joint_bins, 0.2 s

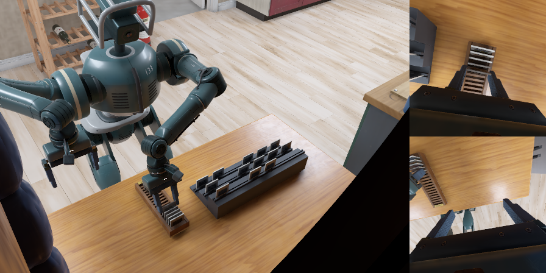R joints -19 127 34 105 -54 89 -148, 394 -326 1006, 0 0 -100, 0 -100 0, 110. L joints 106 -7 -111 74 -87 69 -100, 512 -102 835, 34 -1 -94, 0 -100 0, 49. Torso joints 252. Base. Camera 1162 -457 1772, -60 45 -66, 58 82 3

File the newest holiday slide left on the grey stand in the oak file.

128 128 128 128 128 128 128 255 128 126 122 128 130 122 129 103 128 128 128 128
